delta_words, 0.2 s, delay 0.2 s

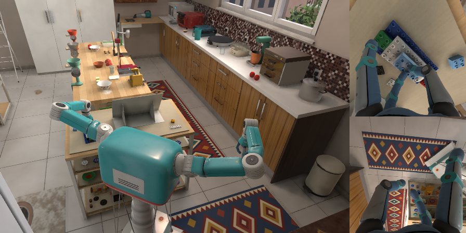R 455 972 1061, 0 100 1, -94 0 33, 18, tips 0 -16 123, 95 0 110, 0 16 123, -96 0 108. L -628 1121 1456, -1 100 -1, -91 -2 -42, 8, tips 0 10 123, 80 0 120, 0 -11 123, -80 0 119. Base. Camera 1202, 2 56 83, 100 -4 0

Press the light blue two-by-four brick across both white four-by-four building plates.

R right 0 open 1t500499499i502500498m500499499r500500500 L down 7 close 8t500494497i500500500m500509495r500500500 B500500500
